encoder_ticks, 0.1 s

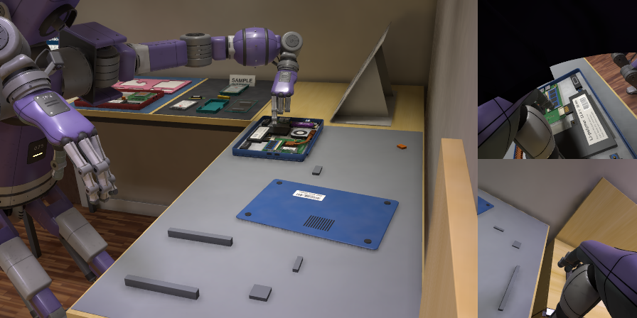R joints 120 58 -57 119 -109 97 -126, 514 -215 220, 0 0 -100, 100 0 0, 96, tips 15 -12 123, 21 106 124, 4 106 125, -13 107 122. L joints 106 82 -73 46 124 -100 -100, 382 583 61, -6 -3 -100, -38 93 -1, 72, tips 15 12 123, 16 -106 124, 6 -44 77, -10 -40 66. Torso joints 313. Base. Camera 1077 -596 514, -54 75 -39, 82 57 -5
3408,2711,1404,3405,803,3152,610,96,15,-12,123,21,106,124,4,106,125,-13,107,122,3258,2984,1219,2573,3461,905,909,72,15,12,123,16,-106,124,6,-44,77,-10,-40,66,313,0,0,2048

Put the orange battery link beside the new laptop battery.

3408,2710,1404,3405,803,3152,610,96,15,-12,123,21,106,124,4,106,125,-13,107,122,3258,2982,1219,2571,3460,904,908,72,15,13,123,15,-106,124,6,-44,74,-10,-41,66,313,0,0,2048
